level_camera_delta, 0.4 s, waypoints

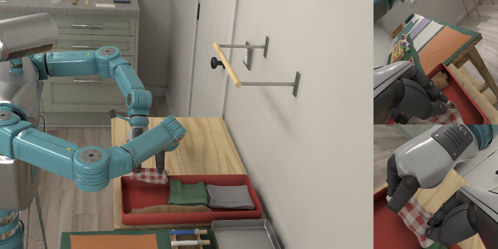R -20 911 1435, 0 100 0, -14 0 99, 0, tips 14 36 124, 18 50 125, 5 48 124. L -102 913 1424, 0 100 0, -14 0 99, 0, tips 12 -36 125, 24 -46 124, 4 -50 126. Base. Camera 1019, 3 46 89, 100 -8 0

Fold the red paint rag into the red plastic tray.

R505529469500500500500t503520493i501487494m499496498 L505528469500500500500t505475490i496510495m501509496 B500500500
